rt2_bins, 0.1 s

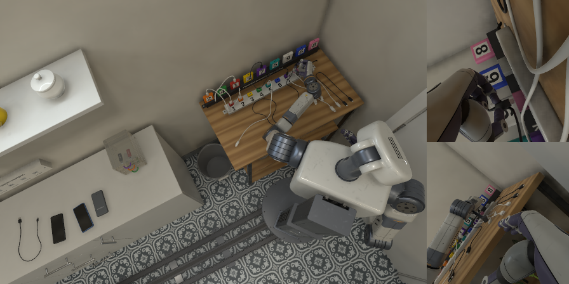R 346 -30 841, -3 100 2, 100 3 1, 96, tips 15 -12 123, 21 106 124, 4 106 125, -13 107 122, -28 104 102. L 669 341 889, 27 93 -25, -96 27 -6, 1, tips 18 -35 106, 19 -58 108, 6 -44 65, -10 -43 57, -21 -41 52. Base. Camera -270 212 2256, 23 25 -94, 42 -90 -13

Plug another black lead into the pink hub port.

0 128 128 128 128 128 128 0 128 128 128 128 128 128 128 128 128 128 128 128 128 128 128 127 127 128 128 128 128 255 128 128 128 128 128 128 128 128 128 128 128 128 128 128 128 128 128 128
